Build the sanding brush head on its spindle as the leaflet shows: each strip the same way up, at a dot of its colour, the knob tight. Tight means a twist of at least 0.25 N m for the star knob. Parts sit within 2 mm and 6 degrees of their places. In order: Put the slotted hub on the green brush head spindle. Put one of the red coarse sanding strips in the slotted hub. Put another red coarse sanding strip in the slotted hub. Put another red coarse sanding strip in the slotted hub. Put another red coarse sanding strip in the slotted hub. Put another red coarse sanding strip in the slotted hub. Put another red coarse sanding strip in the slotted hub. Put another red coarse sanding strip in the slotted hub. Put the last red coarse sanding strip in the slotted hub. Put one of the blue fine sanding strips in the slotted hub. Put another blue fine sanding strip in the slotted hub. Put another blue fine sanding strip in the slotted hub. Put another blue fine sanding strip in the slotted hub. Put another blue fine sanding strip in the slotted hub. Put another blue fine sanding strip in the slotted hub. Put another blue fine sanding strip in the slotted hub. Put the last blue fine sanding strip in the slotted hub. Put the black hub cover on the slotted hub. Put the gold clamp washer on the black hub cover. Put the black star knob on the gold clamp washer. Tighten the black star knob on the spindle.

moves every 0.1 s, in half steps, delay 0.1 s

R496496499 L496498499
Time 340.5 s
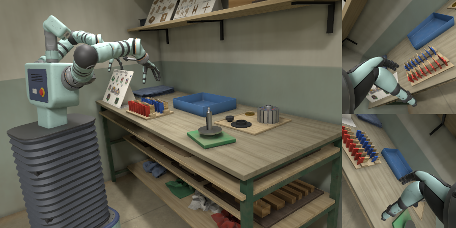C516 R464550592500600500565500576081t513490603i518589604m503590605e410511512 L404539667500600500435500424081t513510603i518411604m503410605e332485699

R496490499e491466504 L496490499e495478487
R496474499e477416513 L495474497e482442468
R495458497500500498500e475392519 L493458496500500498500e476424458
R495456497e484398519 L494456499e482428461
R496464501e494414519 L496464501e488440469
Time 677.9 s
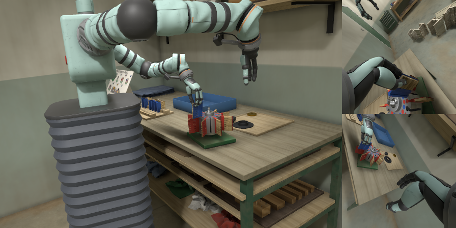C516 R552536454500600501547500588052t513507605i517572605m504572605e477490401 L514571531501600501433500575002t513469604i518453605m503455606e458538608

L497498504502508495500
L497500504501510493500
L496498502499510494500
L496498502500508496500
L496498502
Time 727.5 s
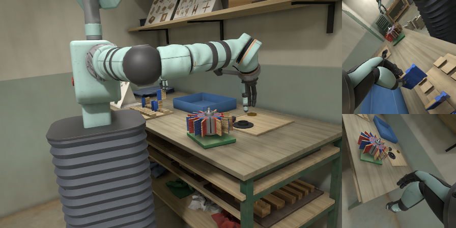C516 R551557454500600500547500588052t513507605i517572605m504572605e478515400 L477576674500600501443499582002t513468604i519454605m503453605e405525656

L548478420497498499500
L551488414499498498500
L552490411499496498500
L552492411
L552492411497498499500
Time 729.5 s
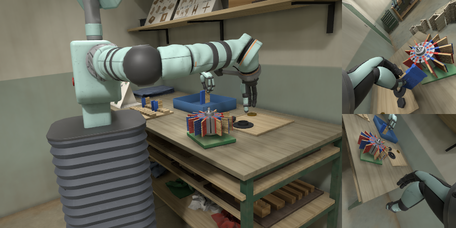C516 R552557454500600500547500588052t513507605i517572605m504572605e477515400 L536567580499600499435500576002t513468604i518454605m503453605e458533635

L545492426
L537496437
L528506451501498497500
L518514470
L505520488
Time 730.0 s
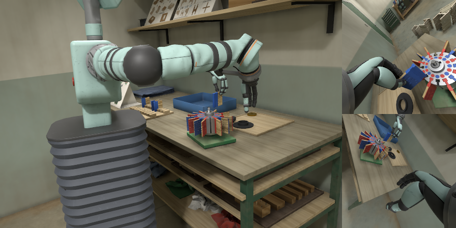C516 R552557454500600501547500588052t513507605i517572605m504572605e477514400 L548567562500600500433500575002t513468604i518454605m504453605e471532619

L499516498
hold
hold
hold
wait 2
L496496505
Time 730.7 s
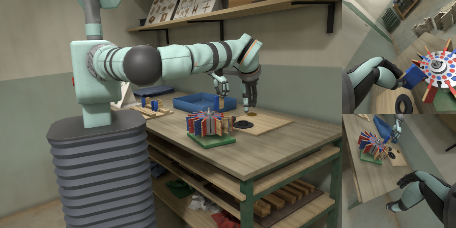C516 R552557454500600501547500588052t513507605i517572605m504572605e477514400 L548570561500600500433500575002t513468604i518454605m504453605e472534617

hold
hold
hold
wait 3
L496502505495502498500
L494508506492502498500
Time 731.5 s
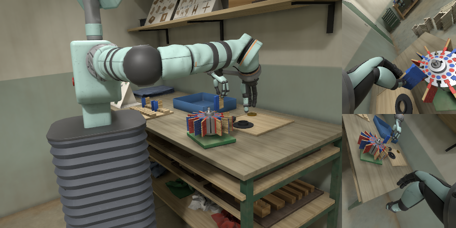C516 R552557454500600501547500588052t513507605i517572605m504572605e477514400 L548570561500600499434501575002t513468604i518454605m504453605e471535618

L496508505495502498500
L497508504
L498508501
L497508499
L496508500
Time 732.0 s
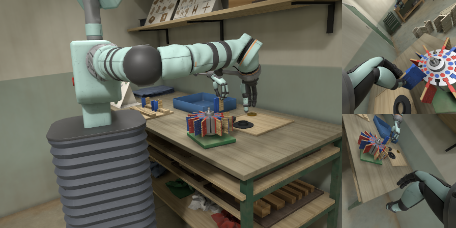C516 R552557454500600501547500588052t513507605i517572605m504572605e477514400 L548574562501600496435504576002t513468604i518454605m504453605e470537618

L496508502
L496504502
hold
hold
L498506501
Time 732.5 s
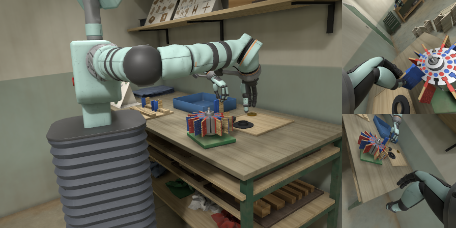C516 R552557454500600501547500588052t513507605i517572605m504572605e477514400 L548576562501600496435504576002t513468604i518454605m504453605e470538618

L498516501
L496528502
L496538502
L496544502
L496542502
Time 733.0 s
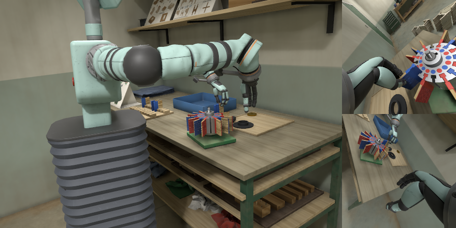C516 R552557454500600501547500588052t513507605i517572605m504572605e477514400 L548584562501600496435504576002t513468604i518454605m504453605e469543616

L498532501499500498500
L498520501
L496508500
hold
hold
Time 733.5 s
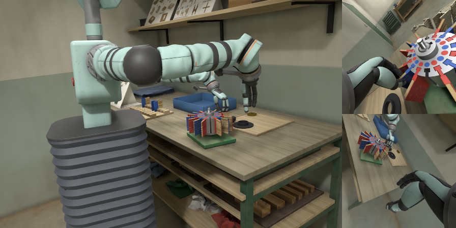C516 R552557454500600501547500588052t513507605i517572605m504572605e477514400 L548591562502600495435505576002t513468604i518454605m504453605e468546615

hold
L496494502t500493498i500505498m500502499
L496490505t499500500i500501500m500501500
L496484502t500501500i500499500m500499500
L497478499t500501500i500498500m500498500
L498456501t500502500i500498500m500497500
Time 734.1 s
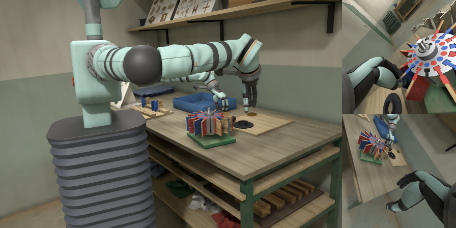C516 R552557454500600501547500588052t513507605i517572605m504572605e477514400 L548589562502600496435504576005t513470605i518452606m504453605e468545615

L494438510t500502500i500497500m500497500
L476448536t500505500i500495500m500496500
L457468564500502500500t500504500m500496500
L448488582
L444502586501502502500
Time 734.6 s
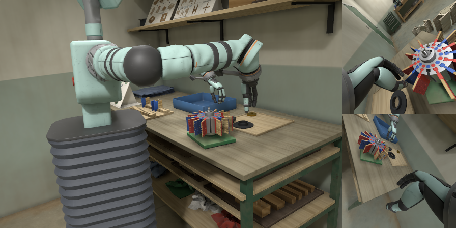C516 R552557454500600501547499588052t513507605i517572605m504572605e477514400 L543578569502600496435505576014t513474605i518448606m504448605e464541624

L442506587
L444506586501502502500
L445506588501504502500
L443508589
L442508587501502502500
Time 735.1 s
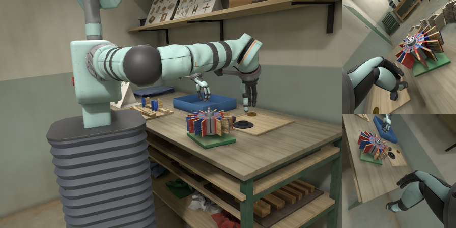C516 R552557454500600501547500588052t513507605i517572605m504572605e477515400 L528580593502600497436504577016t513475605i518446606m504446605e447541640

L442506587501502502500
L444506586501502502500
L444506586
L446506585500504500500
L446506585
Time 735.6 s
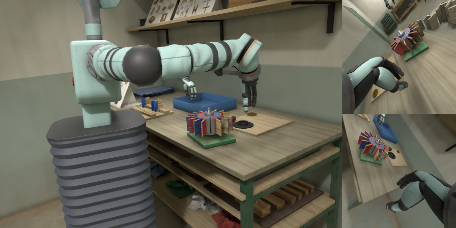C516 R552557454500600501547500588052t513507605i517572605m504572605e477515400 L511582619501600497438503578016t513475605i518446606m504446605e425538651

L444506586501502502500
L444506586
L446506585503502501500
L446506585
L445506584501502502500
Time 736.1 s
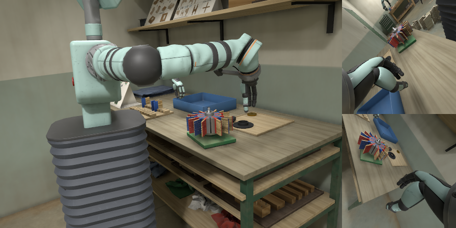C516 R552557454500600501547500588052t513507605i517572605m504572605e478515400 L497584641501600498440502580016t513475605i518446606m504446605e413535654

L445506584501502502500
L446506585503502501500
L445506584503502501500
L445504584
L445504584503502501500
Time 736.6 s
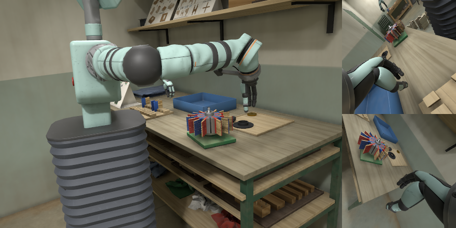C516 R552557454500600501547500588052t513507605i517572605m504572605e478515400 L482587664501600498441502581016t513475605i518446606m504446605e406532655

L447506580
L452506575501502502500
L460508565501502502500
L471512547503502501500
L484516525
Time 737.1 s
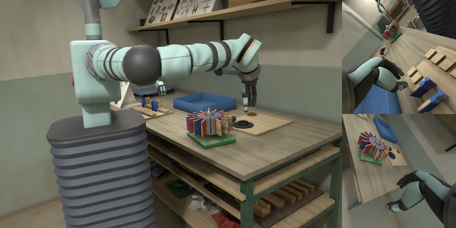C516 R552557454500600500547500588052t513507605i517572605m504572605e478515400 L468589686501600498443502582016t513475605i518446606m504446605e410533655

L492518506e516518496
L496510500e507516496
L499500498501500502500
L499498498
hold
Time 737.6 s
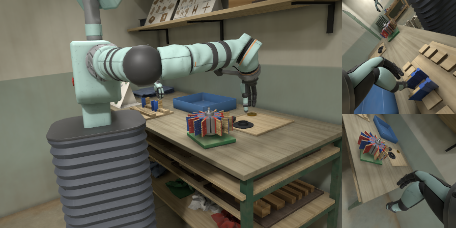C516 R552557454500600500547500588052t513507605i517572605m504572605e478515400 L466593689500600499443501582016t513475605i518446606m504446605e413536654

hold
hold
hold
hold
hold
hold
L501496497
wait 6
L497504499
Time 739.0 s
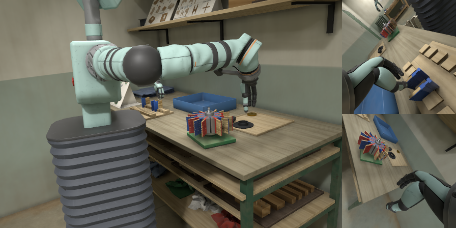C516 R552557454500600500547500588052t513507605i517572605m504572605e478515400 L466593689500600499443500582016t513475605i518446606m504446605e414536654

L497512499
L499520498
L499524498
L499522498
L499514498
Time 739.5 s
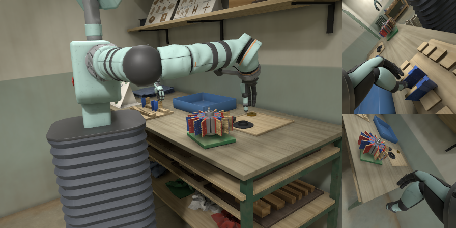C516 R552557454500600500547500588052t513507605i517572605m504572605e478515400 L466597689500600499443501582016t513475605i518446606m504446605e416538653

hold
L497498499
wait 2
Lt500496500i500504500m500503500
Lt500494500i500506500m500505500
Lt500494500i500506500
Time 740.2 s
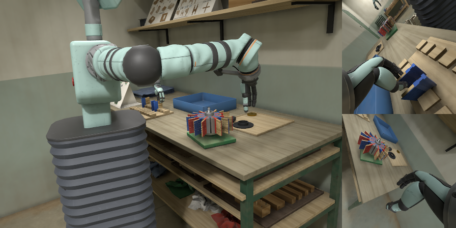C516 R552557454500600500547500588052t513507605i517572605m504572605e478515400 L466600689500600499443500582015t513475605i518447606m504447605e417539652

Lt500494500i500507500m500505500
Lt500495500i500507500m500505500
Lt500499500i500502499m500505500
Lt500495498i499505498m500501499
Lt501489496i499507497m500501498
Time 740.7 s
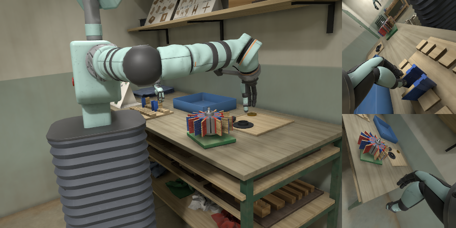C516 R552557454500600500547500588052t513507605i517572605m504572605e478515400 L466599689500600499443500582004t513470606i518454607m504453606e417539652

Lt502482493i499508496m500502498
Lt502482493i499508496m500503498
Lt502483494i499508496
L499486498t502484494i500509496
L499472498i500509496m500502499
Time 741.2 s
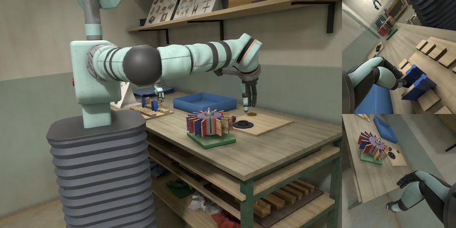C516 R552557454500600500547500588052t513507605i517572605m504572605e478515400 L466599689500600499443500582002t512470605i517456606m504454604e417539652

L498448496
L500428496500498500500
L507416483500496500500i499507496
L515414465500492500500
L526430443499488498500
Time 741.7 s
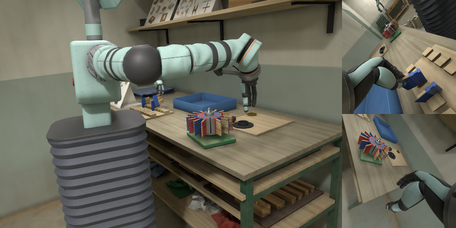C516 R552557454500600500547500588052t513507605i517572605m504572605e478515400 L468585688500600500442500581002t511470605i518456606m503453605e409532655

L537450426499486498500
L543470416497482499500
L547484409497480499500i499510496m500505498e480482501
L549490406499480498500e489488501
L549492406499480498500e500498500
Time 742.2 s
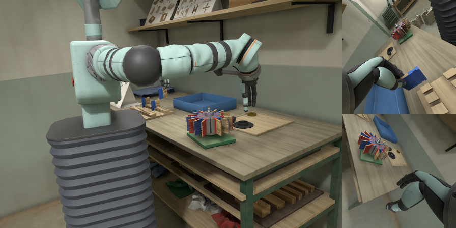C516 R552557454500600500547500588052t513507605i517572605m504572605e478515400 L478573668499600500430499572002t512468604i517454606m503452605e399525656

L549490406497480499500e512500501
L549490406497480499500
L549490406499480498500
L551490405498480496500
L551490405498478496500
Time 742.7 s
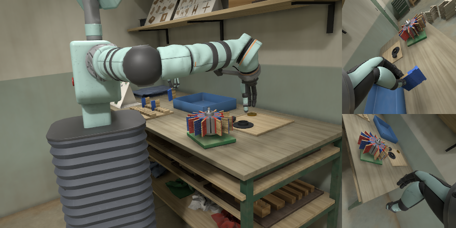C516 R552557454500600500547500588052t513507605i517572605m504572605e478515400 L492571642499600500418499557002t512468604i517454606m503453605e403524656

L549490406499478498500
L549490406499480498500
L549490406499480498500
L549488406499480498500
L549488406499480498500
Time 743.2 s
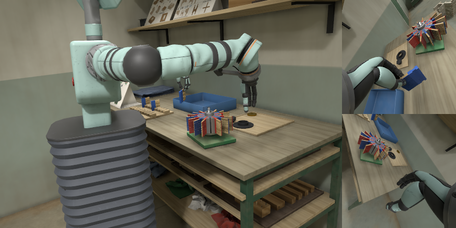C516 R552557454500600500547500588052t513507605i517572605m504572605e478515400 L508569613499600500407500538002t512468604i517454606m503453605e424530654

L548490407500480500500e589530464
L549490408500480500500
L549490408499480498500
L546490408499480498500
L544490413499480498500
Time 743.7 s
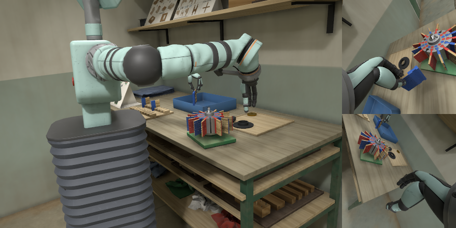C516 R552557454500600500547500588052t513507605i517572605m504572605e478515400 L523567588499600500402499520002t512468604i517454606m503453605e449535641

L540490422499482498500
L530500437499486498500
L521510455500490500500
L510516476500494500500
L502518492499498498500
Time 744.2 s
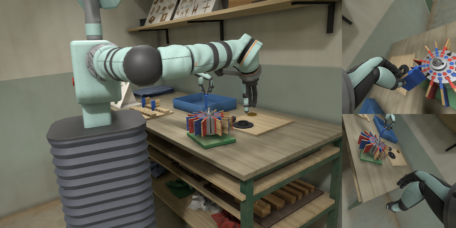C516 R552557454500600501547500588052t513507605i517572605m504572605e477514400 L533568569499600500400499506002t512468604i517454606m503453605e463536628

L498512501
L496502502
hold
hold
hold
